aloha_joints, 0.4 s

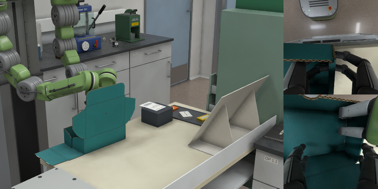R joints -19 14 22 74 150 126 74, 541 25 877, 7 28 -96, 8 95 29, 126, tips 18 -74 147, 18 85 141, -18 83 142, -18 -74 147. L joints -12 -9 43 72 131 133 47, 474 111 833, 0 0 -100, 10 100 0, 5, tips 19 12 129, 18 -10 129, -18 -10 130, -18 12 131. Torso joints 736. Base. Camera 1729 -1087 1607, -62 71 -33, 75 66 0
[-0.214, -0.155, 0.750, 1.248, 2.283, 2.327, 0.827, 0.04, 0.019, 0.012, 0.129, 0.018, -0.010, 0.129, -0.018, -0.010, 0.130, -0.018, 0.012, 0.131, -0.330, 0.249, 0.391, 1.284, 2.624, 2.191, 1.287, 1.00, 0.018, -0.074, 0.147, 0.018, 0.085, 0.141, -0.018, 0.083, 0.142, -0.018, -0.074, 0.147, 0.736, 0.000, 0.000, 0.000]

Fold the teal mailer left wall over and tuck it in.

[-0.212, -0.149, 0.748, 1.242, 2.284, 2.329, 0.827, 0.00, 0.019, 0.008, 0.127, 0.019, -0.006, 0.128, -0.017, -0.006, 0.128, -0.018, 0.011, 0.130, -0.330, 0.258, 0.344, 1.248, 2.642, 2.115, 1.321, 1.00, 0.018, -0.075, 0.146, 0.018, 0.064, 0.150, -0.018, 0.066, 0.150, -0.018, -0.074, 0.146, 0.735, 0.000, 0.000, 0.001]
